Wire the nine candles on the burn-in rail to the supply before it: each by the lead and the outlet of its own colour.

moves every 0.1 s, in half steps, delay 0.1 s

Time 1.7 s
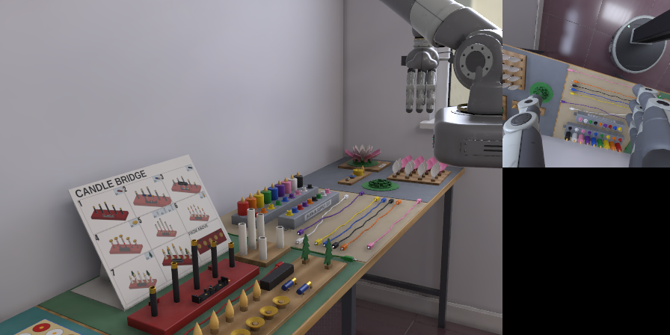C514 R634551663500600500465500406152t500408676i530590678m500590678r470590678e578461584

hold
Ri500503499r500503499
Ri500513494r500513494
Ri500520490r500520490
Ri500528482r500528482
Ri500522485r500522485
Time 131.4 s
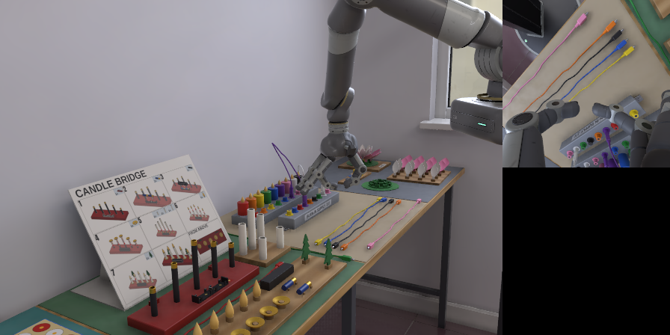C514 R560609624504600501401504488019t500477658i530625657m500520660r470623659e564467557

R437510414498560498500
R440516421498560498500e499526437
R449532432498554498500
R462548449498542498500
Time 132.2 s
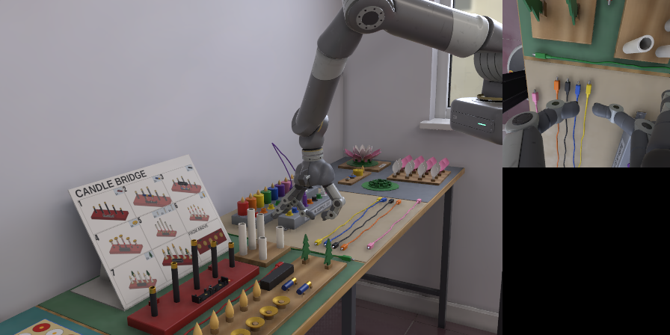C514 R541625597507600497415508551019t500477658i530625657m500520660r470623659e560482538

R502544502
R500524500
R500510500500500502500
hold
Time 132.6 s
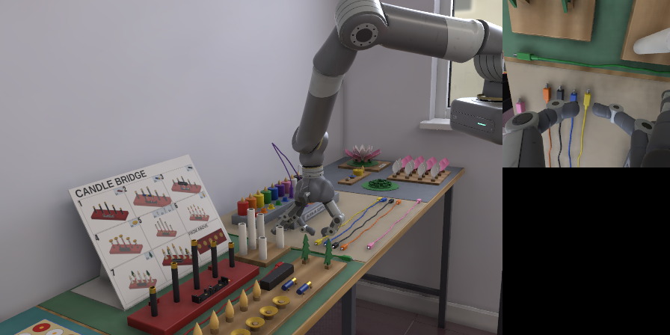C514 R541635597507600496414508551019t500477658i530625657m500520660r470623659e557490541

hold
hold
hold
R498512498500506500500t500505500m500495500r500502498
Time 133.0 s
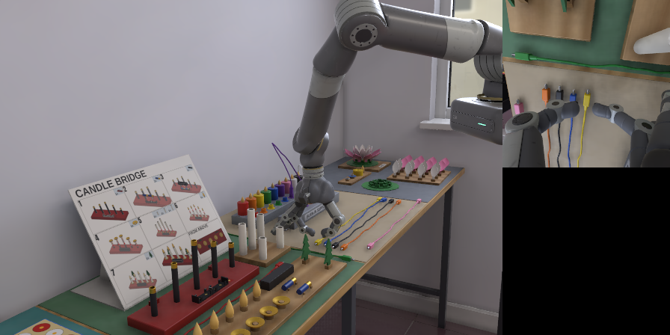C514 R540636597506600496414507551019t500477658i530625657m500520660r470623659e557490541

R496522497500512500500
R496520499500510500500m500495500
R498510500t500504500m500495500
R500504500t500503500m500495500
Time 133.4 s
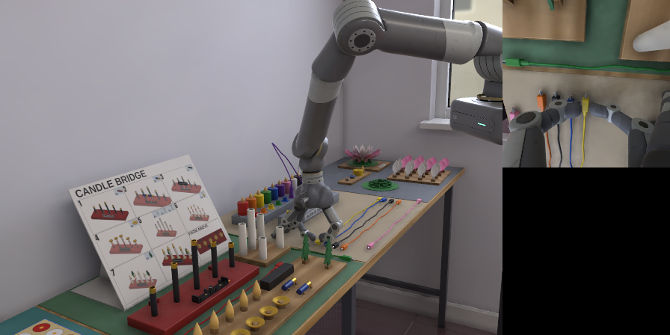C514 R540639597506600496418508556010t500482658i530625657m500515660r470622659e556492542

Rt500503500m500495500
Rt500503500m500495500
Rt500500499i500499501m500498499
R498498500505500509500t500502498i500495504m500496497r500500499
R494494499511500518500t500504497i500493506m500493495r500496504
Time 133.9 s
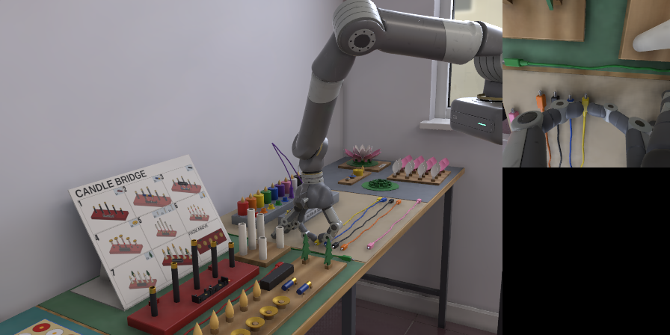C514 R540639597506600496418507556005t500484658i530625657m500512661r470622659e556492542

R487490502516500523500i500493506r500492506e510478475
R481488505516500523500t500505497i500492506m500492496r500492506e510482475
R470496507509500510500i500492506r500492506e502494498
R464506510499500496500i500492506r500492505e493512517
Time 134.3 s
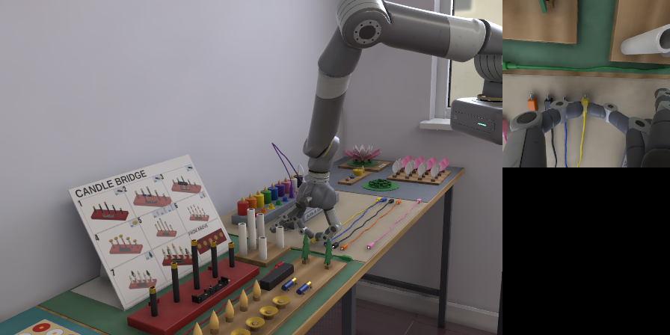C514 R537637597490599506418489556005t500483658i530617663m500511660r470614666e558488538

R470510509493500491500i500492505r500493505
R485510506492500488500i500492505r500496503
Ri500492505r500496502
R500502500i500492505r500501499
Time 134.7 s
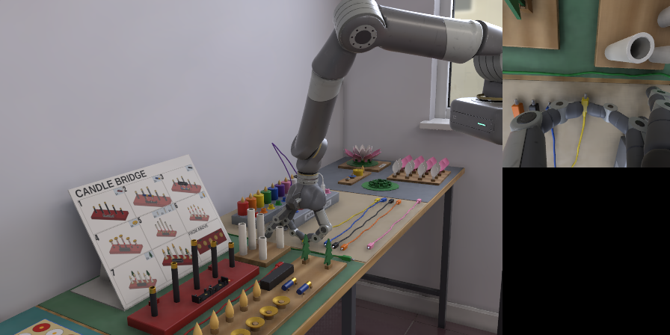C514 R531639599496600503418495556005t500483658i530607670m500511660r470607671e556491542

Ri500492504
hold
Rt500504498i500498501m500494497r500504497
R500504500t500501499i500501500m500498499r500501499
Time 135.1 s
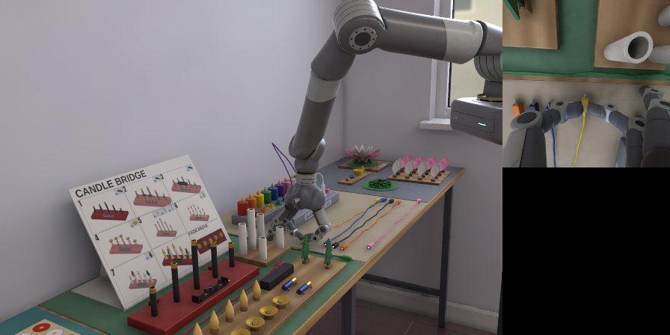C514 R531639599497600502417496556005t500483658i530599674m500511660r470603674e556492542

R500508500t500499500m500501500r500501500
R502510500t500497500i500502499m500502500
R502510498498500498500t500496500m500504500r500501499
Rt500496500m500504500r500501499
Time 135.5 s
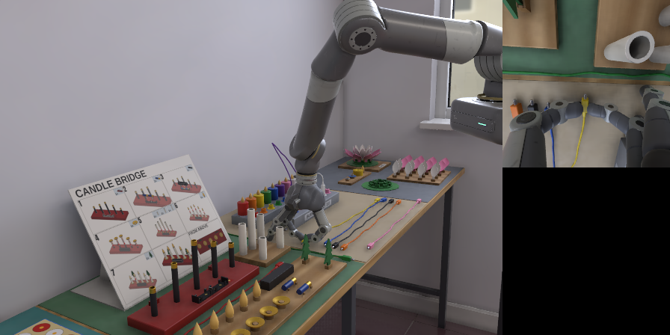C514 R531640599496600503417495556006t500483657i530601674m500512660r470603674e556492542

Rt500498500i500505497m500505500r500503498
Rr500505497
Ri500505497r500505497
R500504502t500506500i500520485m500496500r500519486
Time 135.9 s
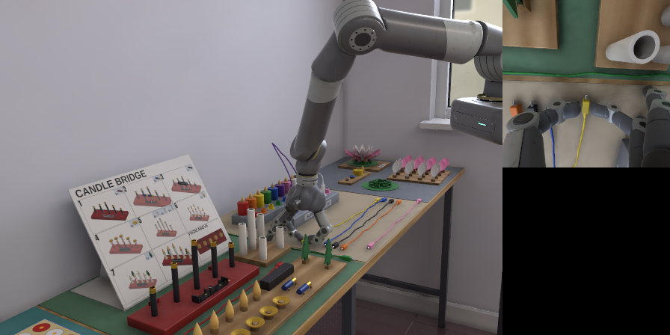C514 R531640599496600503417495556014t500479657i530605671m500517660r470606671e556492542

R500506502
R502506502
R502504502t500499500m500499500
Rt500500499i500500501m500497498r500501499
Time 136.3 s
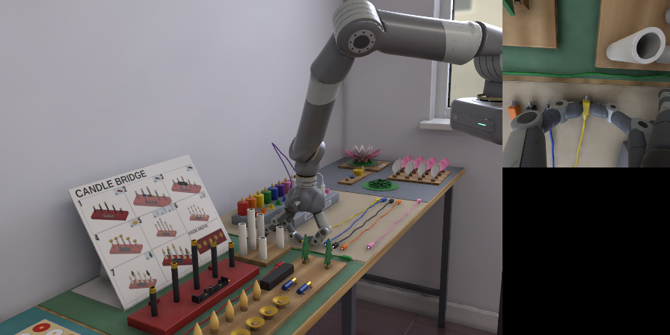C514 R531641599497600502417496556008t500483658i530623658m500515660r470622659e556493543

Rt500502499i500493506m500494497r500497503
Rt500504498m500493496r500492506
R500496502i500490508r500490508
R500490502i500493505
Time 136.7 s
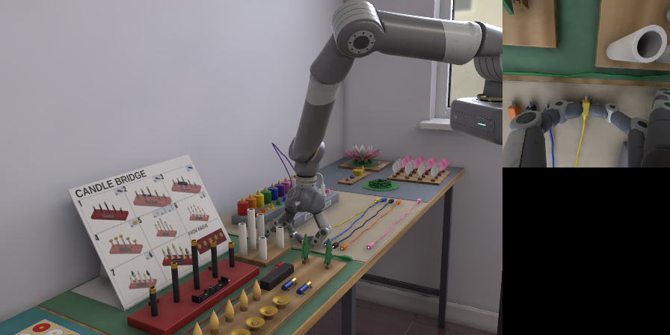C514 R531642599497600502417497556008t500483657i530617663m500514659r470620661e556493543

R500474500i500495503r500492506
R500454498i500498502r500493505
R500434498m500493497
R500426502500496500500
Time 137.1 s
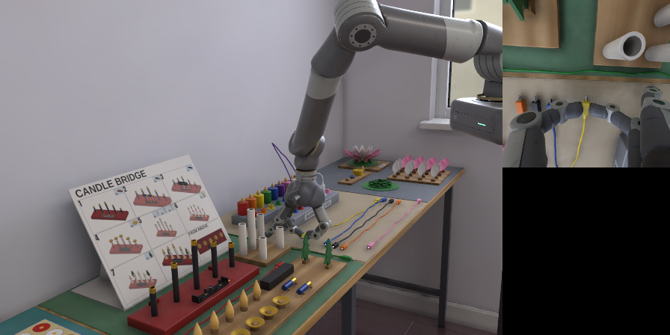C514 R531636599497600502417496556008t500483657i530606672m500514659r470610669e557489542

R500438514500482502500
R500460526497466506500t500504498i500498501
R498482536495452507500
R497494542494442509500i500497502
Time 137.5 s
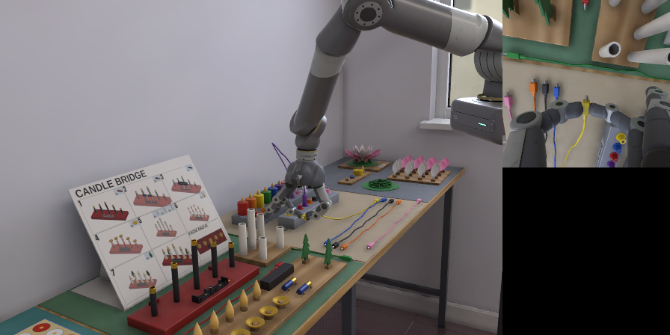C514 R531623602494600501411495544007t500483657i530608670m500514659r470607671e560478543

R497498542494438509500i500496502
R497500542492438509500
R497500544492438509500
R498500546490438509500i500497501e494520562
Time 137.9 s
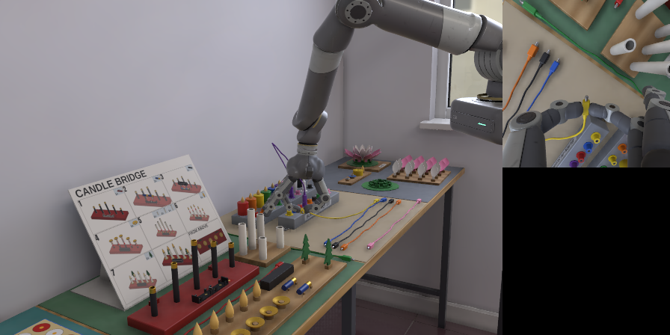C514 R530622611489599492401489500007t500483657i530603673m500514659r470607671e559477557

R499500544489438506500i500496502e494526560
R499502542489438504500e498526562
R498504538491442505500i500496502
R499510532491450503500
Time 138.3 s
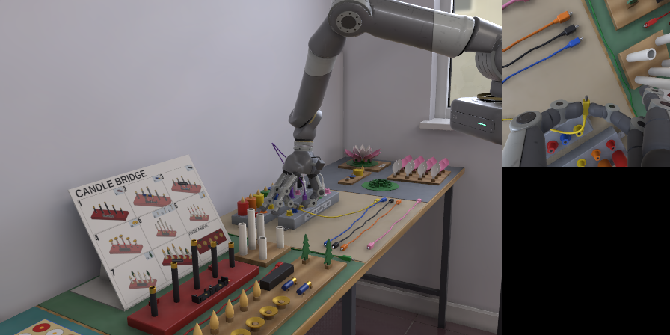C514 R530622620491597479413483454007t500483657i530599674m500514659r470607671e558482571

R496520522494468501500
R495532515498486500500
R496536510500496500500i500498501
R499530506
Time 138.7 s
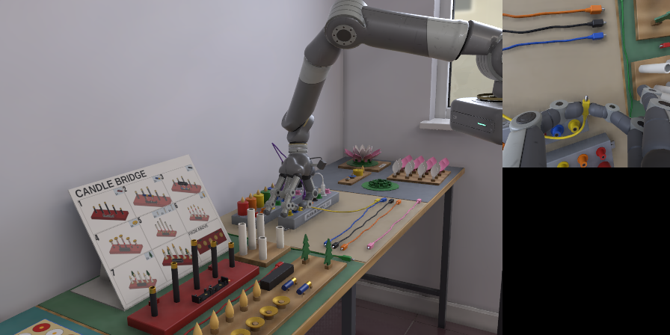C514 R529626626497596473428479434007t500483657i530597676m500514659r470607671e557490579

R500516502
R498504500
hold
hold
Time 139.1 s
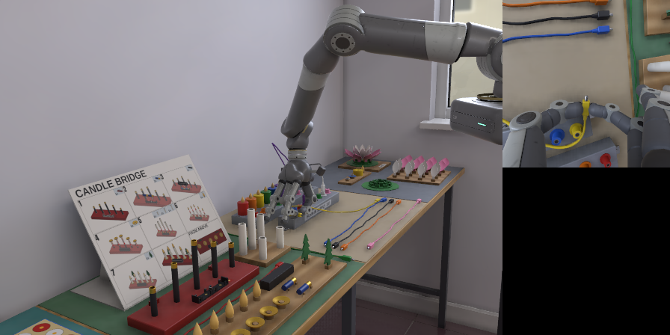C514 R529630627497596473428479434007t500483657i530595676m500514659r470607671e557493581

hold
R500510500496498497500
R500520500491496492500
R500526502490498490500
